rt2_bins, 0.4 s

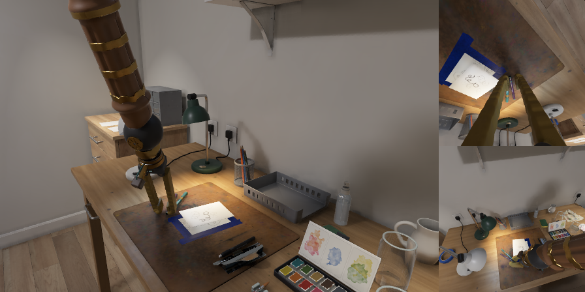R 607 447 785, 28 31 -91, -73 68 0, 18. Camera 263 -290 1254, 58 75 -31, 80 -61 1

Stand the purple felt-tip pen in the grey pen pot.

0 135 135 124 128 128 128 222
